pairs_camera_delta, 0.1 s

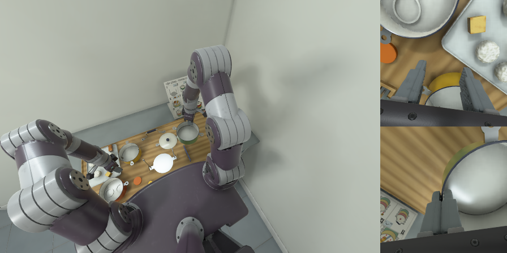R 3 -25 791, 1 53 85, -26 82 -51, 4. L -435 242 774, 1 53 85, -78 -53 34, 52. Base. Camera 884, 0 -53 -85

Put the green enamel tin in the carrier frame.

R: position x=-54 y=+7 z=-34 rotation rx=+0.0 ry=-4.9 rz=-7.0 grip=-4 | L: position x=-53 y=-18 z=+11 rotation rx=+0.0 ry=-4.1 rz=-5.7 | base forward=+0 left=+0 turn_left=+0.0
